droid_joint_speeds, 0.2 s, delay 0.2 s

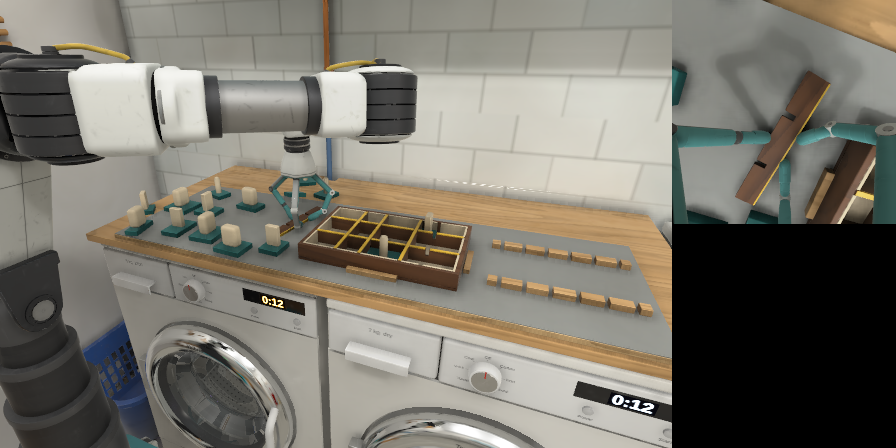R joints 90 56 -97 99 -93 81 -36, 510 -247 -8, 0 0 -100, -20 -98 0, 36, tips 0 -26 167, 20 13 166, -20 13 166. Torso joints 339. Base. Camera -274 -678 427, 83 36 -43, 39 -92 -2

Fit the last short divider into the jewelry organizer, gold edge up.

[-0.01, -0.17, 0.03, -0.40, 0.03, 0.05, -0.38, 0.81, 0.000, 0.000, 0.000, 0.000, 0.000, 0.000, 0.000, 0.000, 0.000, 0.000, 0.000, 0.000, 0.00]
